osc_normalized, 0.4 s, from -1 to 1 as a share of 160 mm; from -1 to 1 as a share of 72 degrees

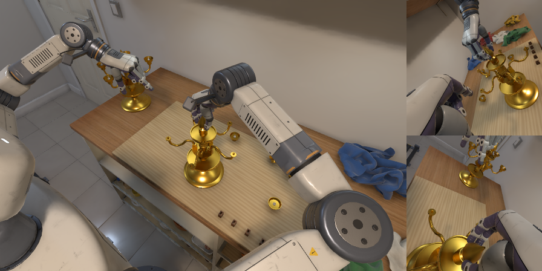R 518 0 1133, 0 0 -100, 36 93 0, 25, tips 15 27 124, 23 67 125, 6 68 125, -10 41 58, -21 40 53. L 493 252 1166, 12 -26 -96, -38 88 -28, 64, tips 15 8 124, 15 -99 126, 6 -43 74, -10 -40 66, -22 -39 59. Base. Camera 131 -288 1603, 54 40 -74, 59 -81 -1

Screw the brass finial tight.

[-0.003, -0.002, -0.002, -0.002, 0.003, -0.610, 0.79, 0.000, 0.010, 0.000, 0.000, -0.006, 0.000, 0.000, 0.000, 0.000, 0.000, 0.005, -0.006, -0.001, 0.003, -0.007, 0.000, 0.000, 0.000, 0.000, 0.000, 0.000, -0.33, 0.000, 0.000, 0.000, 0.000, 0.000, 0.000, 0.000, 0.000, 0.000, 0.000, 0.000, 0.000, 0.000, 0.000, 0.000, 0.000, 0.000, 0.000]
